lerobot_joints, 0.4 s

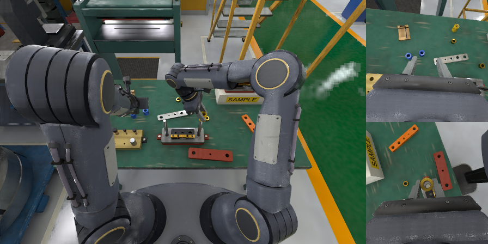R joints -16 51 21 84 -48 93 -20, 450 -90 211, -14 -50 -86, -97 26 0, 31. L joints -50 37 -59 121 -58 -11 63, 526 203 207, 67 0 -74, 0 -100 0, 52. Torso joints 582. Base. Head 0 56. Camera 44 1 763, 56 0 -83, 0 -100 0
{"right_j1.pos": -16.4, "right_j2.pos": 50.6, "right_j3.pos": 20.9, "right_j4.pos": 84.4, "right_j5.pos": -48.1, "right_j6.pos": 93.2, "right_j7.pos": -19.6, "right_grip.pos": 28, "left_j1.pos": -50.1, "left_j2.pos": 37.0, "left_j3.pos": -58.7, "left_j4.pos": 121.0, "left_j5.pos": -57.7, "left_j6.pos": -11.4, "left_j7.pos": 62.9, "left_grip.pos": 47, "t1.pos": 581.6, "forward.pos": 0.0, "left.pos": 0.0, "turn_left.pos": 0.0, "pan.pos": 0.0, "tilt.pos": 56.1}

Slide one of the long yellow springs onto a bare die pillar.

{"right_j1.pos": -16.3, "right_j2.pos": 51.8, "right_j3.pos": 22.0, "right_j4.pos": 83.8, "right_j5.pos": -48.6, "right_j6.pos": 93.6, "right_j7.pos": -18.6, "right_grip.pos": 0, "left_j1.pos": -50.1, "left_j2.pos": 37.2, "left_j3.pos": -58.8, "left_j4.pos": 121.1, "left_j5.pos": -57.5, "left_j6.pos": -11.6, "left_j7.pos": 62.8, "left_grip.pos": 47, "t1.pos": 582.3, "forward.pos": 0.2, "left.pos": -0.1, "turn_left.pos": 0.0, "pan.pos": 0.0, "tilt.pos": 56.1}
